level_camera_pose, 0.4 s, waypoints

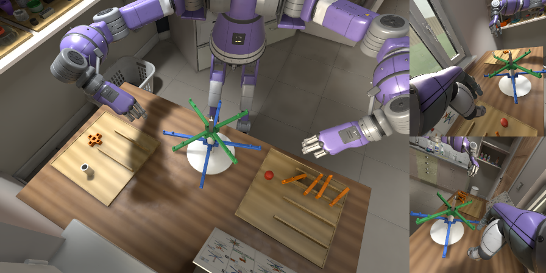R -221 602 448, 22 97 14, 81 -10 -58, 29, tips 15 16 124, 15 77 126, 7 43 74, -10 40 66. L 306 601 325, -18 97 19, 93 11 34, 24, tips 15 -28 124, 24 -66 125, 6 -66 125, -10 -40 66. Base. Camera 918, -1 86 51, 100 1 0
R445650362522597514581490442029t500500500i500500500m500500500r500500500 L577650331482597519593511534024t500500500i500500500m500500500r500500500 B500500500

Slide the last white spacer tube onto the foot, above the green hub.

R436658360528596507554491416028r500501500 Lr500499500
